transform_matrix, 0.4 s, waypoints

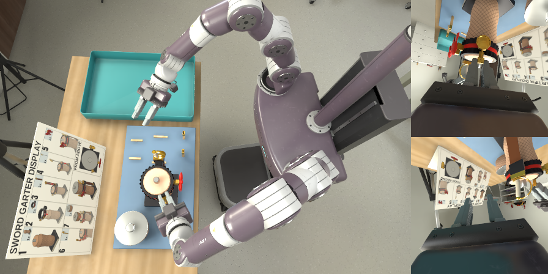R 566 -83 1082, 58 58 -57, -71 70 -1, 34. L 520 187 1043, 24 -74 -63, 95 31 0, 13. Base. Camera 464 315 1942, -11 -33 -94, -99 16 6
right matrix: -0.400 -0.711 0.578 0.566 -0.411 0.703 0.581 -0.083 -0.819 -0.005 -0.573 1.082; gripper: 0.034
left matrix: -0.195 0.951 0.239 0.520 0.600 0.308 -0.738 0.187 -0.776 0.000 -0.631 1.043; gripper: 0.013
base: 0.000 0.000 0.000

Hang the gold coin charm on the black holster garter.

right matrix: -0.399 -0.711 0.578 0.566 -0.410 0.703 0.581 -0.083 -0.820 -0.005 -0.573 1.082
left matrix: -0.194 0.951 0.240 0.520 0.590 0.309 -0.746 0.187 -0.784 -0.003 -0.621 1.028; gripper: 0.000
